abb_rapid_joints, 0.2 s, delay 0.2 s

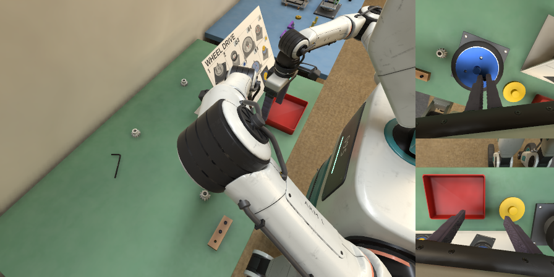R joints 86 69 -82 130 -89 94 -109, 340 -271 94, 0 0 -100, 17 98 0, 95. L joints 124 -3 -122 93 -52 61 103, 394 -48 112, 0 0 -100, 46 -89 0, 8. Torso joints 336. Base. Camera 254 344 730, 28 -49 -82, -86 -50 0
T_ROB_R: MoveAbsJ [85.5,69.2,-82.4,130.4,-88.9,93.6,-108.9], vmax, fine, tool0;
T_ROB_R: g_MoveTo 95.0;
T_ROB_L: MoveAbsJ [124.4,-3.0,-121.8,92.9,-51.8,60.6,102.6], vmax, fine, tool0;
T_ROB_L: g_MoveTo 8.3;
Set_torso [335.8];
Set_base [0.0,0.0,0.0];

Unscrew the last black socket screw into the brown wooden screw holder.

T_ROB_R: MoveAbsJ [85.5,69.1,-82.4,130.4,-88.9,93.6,-108.8], vmax, fine, tool0;
T_ROB_L: MoveAbsJ [126.2,-0.6,-120.0,94.4,-51.4,62.8,99.4], vmax, fine, tool0;
T_ROB_L: g_MoveTo 0.0;
Set_base [-0.2,-0.1,0.0];
